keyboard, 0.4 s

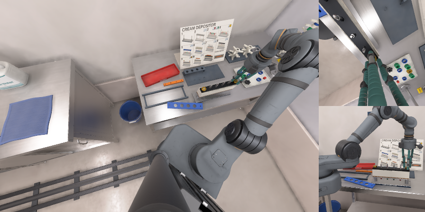R 531 620 433, 0 100 0, -40 0 92, 32. Base. Camera 766, 0 93 36, 100 0 0

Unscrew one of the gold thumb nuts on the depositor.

> e43 z11
